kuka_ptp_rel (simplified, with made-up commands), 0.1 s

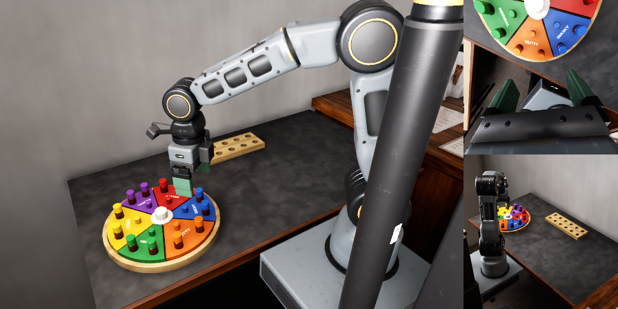R joints -47 6 112 1 62 6, 317 283 189, -1 1 -100, 66 -75 -1, 85. Torso joints 480. Base. Camera -251 493 621, 74 -41 -53, -50 -87 -3

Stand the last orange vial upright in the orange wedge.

GRIP(93.5)
